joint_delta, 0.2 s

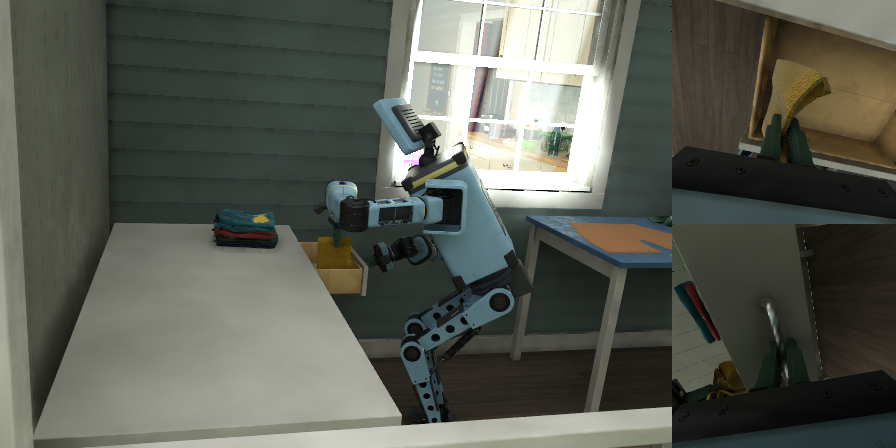R joints 26 20 -61 129 -43 -55 137, 364 6 709, 85 38 -38, -34 -16 -93, 10. L joints 120 43 -85 119 89 -95 -79, 447 171 840, -1 3 -100, 42 -91 -3, 9. Torso joints 309. Base. Camera 61 2409 1514, 17 -95 -26, -98 -19 8

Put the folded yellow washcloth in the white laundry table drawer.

R494504499506499498503491 L477487481493467507510496
